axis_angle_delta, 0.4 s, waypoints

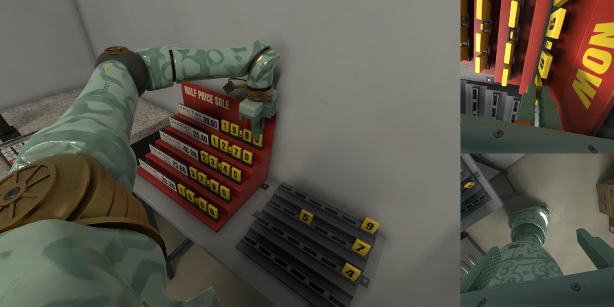R 313 -153 427, 0 0 -100, 0 -100 0, 110. L 491 481 193, 9 3 -100, 95 29 10, 7. Base. Head 56 38. Camera 119 72 553, 44 65 -62, 83 -56 0

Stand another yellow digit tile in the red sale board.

right position: 0.0 0.0 0.0
left position: 0.0 0.0 -0.6; rotation: 0.55 -0.83 0.13 0.1; gripper: 0.0
base: 0.0 0.0 0.0
head: -0.1 0.0
